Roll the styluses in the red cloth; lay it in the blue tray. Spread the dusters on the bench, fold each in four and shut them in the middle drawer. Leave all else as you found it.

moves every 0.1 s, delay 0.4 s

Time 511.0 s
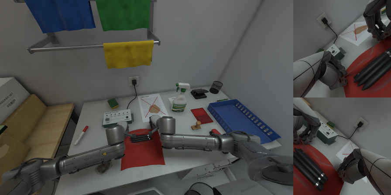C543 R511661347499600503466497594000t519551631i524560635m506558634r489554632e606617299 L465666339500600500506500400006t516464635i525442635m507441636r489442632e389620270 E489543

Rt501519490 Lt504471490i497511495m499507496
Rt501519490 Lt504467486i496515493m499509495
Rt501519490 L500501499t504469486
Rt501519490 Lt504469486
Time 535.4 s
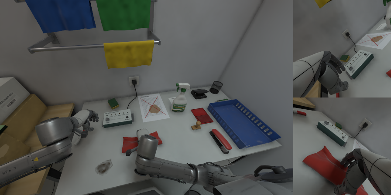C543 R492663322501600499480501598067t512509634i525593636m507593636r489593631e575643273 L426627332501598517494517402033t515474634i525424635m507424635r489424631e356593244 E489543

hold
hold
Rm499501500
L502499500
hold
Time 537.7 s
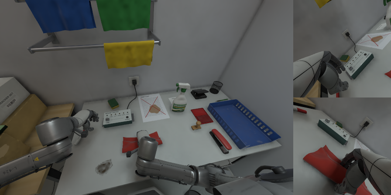C543 R492666322501600500479500598057t513514634i525588635m506587635r489587631e577643272 L427627333501598517494517402033t515474634i525424635m507424635r489424631e356594244 E489543

R502501499t501504500i500495500m500495500r500495500
Rt501504500i500495500m500495500r500495500
Rt501504500i500495500m500495500r500495500
R501501499t501504500i500495500m500495500r500495500
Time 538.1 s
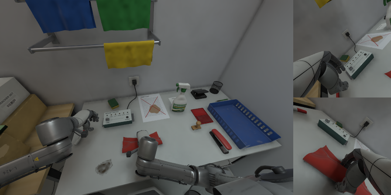C543 R492666322501600500479500598047t513518634i525583636m506581635r489581631e577643272 L427627333501598517494517402033t515474634i525424635m507424635r489424631e356594244 E489543

Rt501504500i500495500m500495500r500495500
Rt500500499i500495500m500495500r500495500
Rt500499500i500495500m500495500r500495500
Ri500494500m501500500r500494500
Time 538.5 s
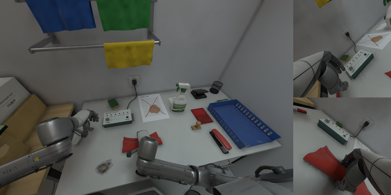C543 R492666322500600500479500598038t514522634i525578636m506575635r489574631e577643272 L427627333501598517494517402033t515474634i525424635m507424635r489424631e356594244 E489543

R501500499i500494500m500501500r500494500
Ri500494500r500494500
R501501499i500493500r500493499
Rt501507499i500497499m500498499r500498499
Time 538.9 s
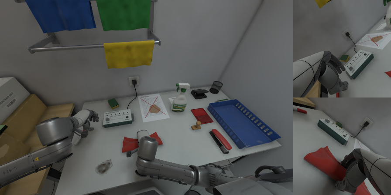C543 R492666322500600500479500598035t514520634i525573636m506571636r489569632e577643272 L427627333501598517494517402033t515474634i525424635m507424635r489424631e356594244 E489543

Rt501513498i499495498m500496499
Rt502517497i499493497m500495499r500498499
Rt502516497
R501500499t501515498
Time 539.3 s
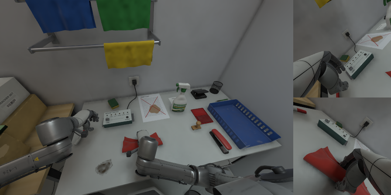C543 R492665322500600500480500598036t513518634i525568636m506572636r489564632e577643272 L427627333501598517494517402033t515474634i525424635m507424635r489424631e356594244 E489543

Rt501515498
R501501499t501515498i499492498
Rt501516498
Rt501516497m500497499
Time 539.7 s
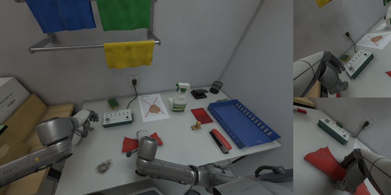C543 R492666322501600500479500598032t514521634i525569636m506569635r489566632e577643272 L427627333501598517494517402033t515474634i525424635m507424635r489424631e356594244 E489543

Rt502516497
Rt502516497i499491497
Rt502516497
Rt502516497
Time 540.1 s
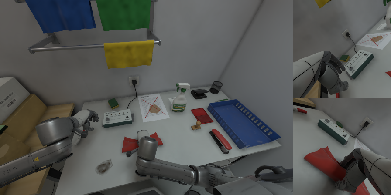C543 R492665322501600500479501598032t514521634i525569636m506569635r489566632e577643272 L427627333501598517494517402033t515474634i525424635m507424635r489424631e356594244 E489543

Rt502516497i499491498
Rt502516497
Rt502516497
Rt502516497
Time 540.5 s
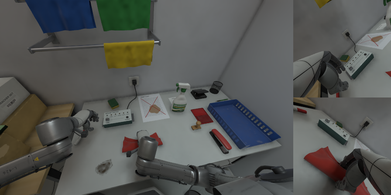C543 R492665322501600499479501598032t514521634i525569635m506569635r489566632e577643272 L427627333501598517494517402033t515474634i525424635m507424635r489424631e356594244 E489543

Rt502516497
Rt502516497
Rt502516497
Rt502516497
Rt502516497
Rt502516497
Rt502516497
Rt502516497
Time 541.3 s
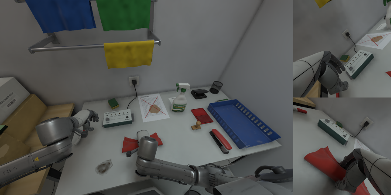C543 R492665322501600500480501598031t514521634i525569636m506569635r489566632e577643272 L427627333501598517494517402033t515474634i525424635m507424635r489424631e356594244 E489543

Rt502516497
Rt502516497
Rt502516497
Rt502516497
Rt502516497
Rt502516497
Rt502516497
Rt502516497
Rt502516497
R501499499t502516497
R501496500t502516497
R501492500t502516497
R501490500t501512498i499493498
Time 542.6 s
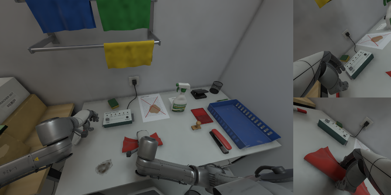C543 R492665322501600500480501598032t514521634i525569636m506569635r489566632e577643272 L427627333501598517494517402033t515474634i525424635m507424635r489424631e356594244 E489543

R501490500t501510499m500499500
R501490500m500499500
R501489500t500504500i500497500
R500489500t500504499i500497500m500498500r500499500
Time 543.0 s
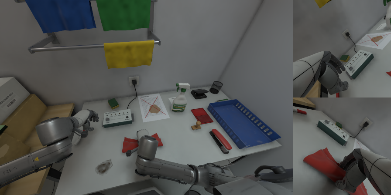C543 R492663322501600499480501598024t515526634i525566635m506567634r489564632e576643272 L427627333501598517494517402033t515474634i525424635m507424635r489424631e356594244 E489543

R500489500t500506499i499496500m500497500
R500489500t500506499i499495499m500496500
R501491500t500506499r500499500
R501495500t500505499i500496499m500497500
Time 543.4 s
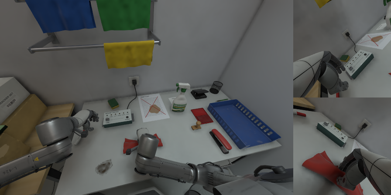C543 R492659322501600499480501598014t516533633i525561634m506566634r489563631e575643273 L427627333501598517494517402033t515474634i525424635m507424635r489424631e356594244 E489543

Rt500506498i500496499m500497499
Rt500506499m500496499r500499499
Rt500506499i499496499
Rt500506499
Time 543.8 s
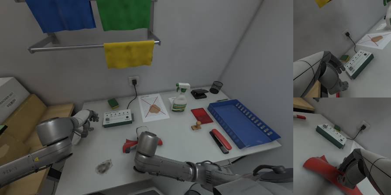C543 R492656322501600499479501598007t516537633i524558634m506563635r489562631e573643275 L427627333501598517494517402033t515474634i525424635m507424635r489424631e356594244 E489543

Rt500506499i499495499m500498500
Rt500506498m500498500r500501500
R502499499t500506498m500498500
Rt500507498i499494498m500498500
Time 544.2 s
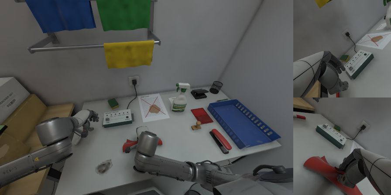C543 R492656323501600499479501598002t517539633i524556634m506559634r489560630e573643275 L427627333501598517494517402033t515474634i525424635m507424635r489424631e356594244 E489543

Rt500507498
R501500500t500507498m500498500
Rt500508498i499494498
Rt500508498
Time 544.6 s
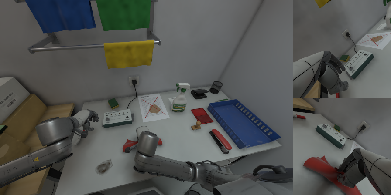C543 R492656322501600499479501598001t517539633i524556635m506558634r489561630e573643275 L427627333501598517494517402033t515474634i525424635m507424635r489424631e356594244 E489543

Rt500508498i499493498m500498499
R501499499t500509497
Rt501513496i499491497m500497499
Rt502522491i497486494m500494497r500499500
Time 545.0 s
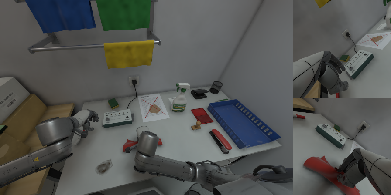C543 R492656323501600499479501598001t517539633i524555635m506556634r489561630e573643275 L427627333501598517494517402033t515474634i525424635m507424635r489424631e356594244 E489543

Rt503527489i496483493m499493497r500498500
Rt503527489
Rt503527488i496483492m499493497
R501497499t503527489m500492497r500498499
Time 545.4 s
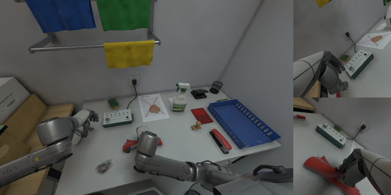C543 R492656323501600499480501598000t517539633i525555635m506556634r489561630e573643275 L427627333501598517494517402033t515474634i525424635m507424635r489424631e356594244 E489543

R501494499t503526489i492484493
R501493500t503526489i493481492
R501493500t503526488
R501493500t503528488i494480491m500492496e498499506
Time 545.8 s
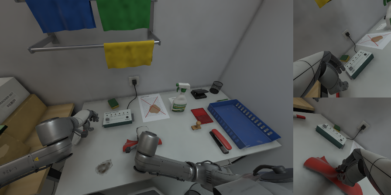C543 R492656322501600499480501598000t517542633i528554636m505554634r489559630e573643275 L427627333501598517494517402033t515474634i525424635m507424635r489424631e356594244 E489543

R501493499t503528487e498499506
R501493499t503528487e497499505
R500493499t503528487m499491496e497499503
Rt503528488
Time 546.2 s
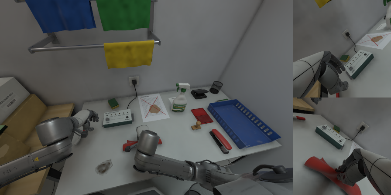C543 R492653323501600499479501598000t517541634i527554636m506553635r489558629e572643276 L427627333501598517494517402033t515474634i525424635m507424635r489424631e356594244 E489543

Rt503528488
Rt503528487
Rt503529487
Rt503529487
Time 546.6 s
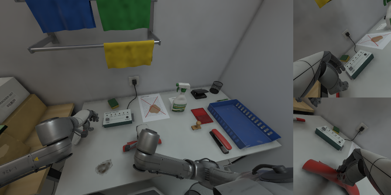C543 R492651322501600499479501598000t517541634i527554636m507553635r489558629e571643277 L427627333501598517494517402033t515474634i525424635m507424635r489424631e356594244 E489543

Rt503529487
Rt503529487
Rt503529487
Rt503529487
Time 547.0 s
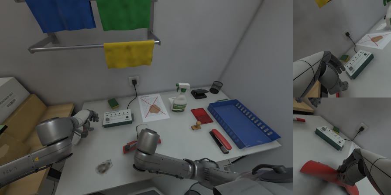C543 R492651322501600499479501598000t517541634i527554636m507553635r489558629e571643277 L427627333501598517494517402033t515474634i525424635m507424635r489424631e356594244 E489543

Rt503529487
Rt503529487
Rt503529487
Rt503529487
Rt503529487
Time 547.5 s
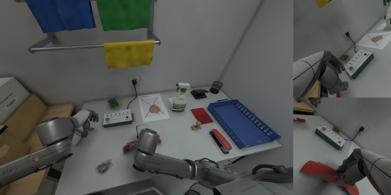C543 R492651322501600499479501598000t517541634i527554636m507553635r489558629e571643277 L427627333501598517494517402033t515474634i525424635m507424635r489424631e356594244 E489543

Rt503529487
Rt503529487
Rt503529487
Rt503529487
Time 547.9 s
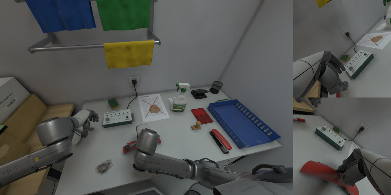C543 R492651322501600499479501598000t517541634i527554636m507553635r489558629e571643277 L427627333501598517494517402033t515474634i525424635m507424635r489424631e356594244 E489543

Rt503529487
Rt503529487
Rt503529487
Rt503529487
Rt503529487
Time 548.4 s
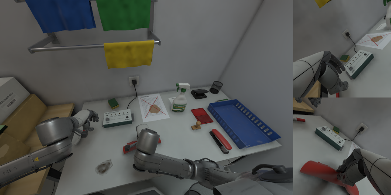C543 R492651322501600499479501598000t517541634i527554636m507553635r489558629e571643277 L427627333501598517494517402033t515474634i525424635m507424635r489424631e356594244 E489543

Rt503529487
Rt503529487
R501501500t503529487
R501504501t503529487
R501508501t503529487
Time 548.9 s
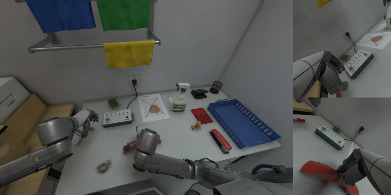C543 R492651322501600499479501598000t517541634i527554636m507553635r489558629e571643277 L427627333501598517494517402033t515474634i525424635m507424635r489424631e356594244 E489543

R501509501t503529487
R501510502t503529487
R501509502t503529487
R500509502t503529487
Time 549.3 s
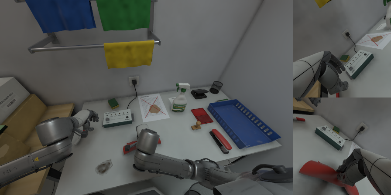C543 R492652323501600499480501598000t517541634i527554636m507553635r489558629e572643277 L427627333501598517494517402033t515474634i525424635m507424635r489424631e356594244 E489543

R500508503t503529487
R500507504t503529487
R500507504t503529487
R500507503t503529487
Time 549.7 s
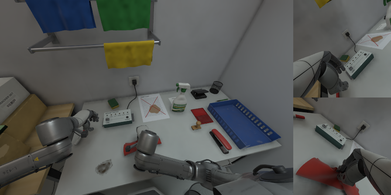C543 R492656324501600499480501598000t517542634i527554636m507553635r489558629e573643276 L427627333501598517494517402033t515474634i525424635m507424635r489424631e356594244 E489543

R500507503t503528487
R500506503t503527488i494483492m499493496r500501501
R500506503t501515494i496493496m500501498r500505501
R500505503t499498499i499508499m500511500r500510502
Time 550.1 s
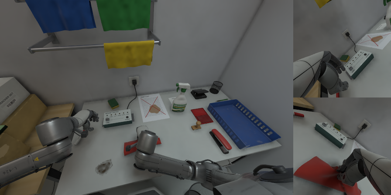C543 R492659326501600499480501598000t517542634i527554636m507553635r489558629e574643276 L427627333501598517494517402033t515474634i525424635m507424635r489424631e356594244 E489543

R500501503t498489501i500514500m500515501r500510501
R501497504t499497502i500503499m500504501r500499501
R501494508t499497502i500503500m500502501r500498500e499497510
R500492513t500498500i500502500m500502500r500501500e498496514
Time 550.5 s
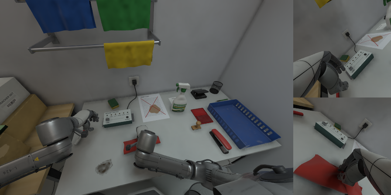C543 R491661327501600499479501598000t517543633i525557636m506555634r489561630e574643276 L427627333501598517494517402033t515474634i525424635m507424635r489424631e356594244 E489543

R500491515t499493500i500507500m500508500r500508500e496495514
R503490514t500499500i500501500m500501500r500501500e499495512
R511487512500498501500t500498500i500501500m500502500r500502500
R518484510500496501500t499496500i500504500m500503500r500503500
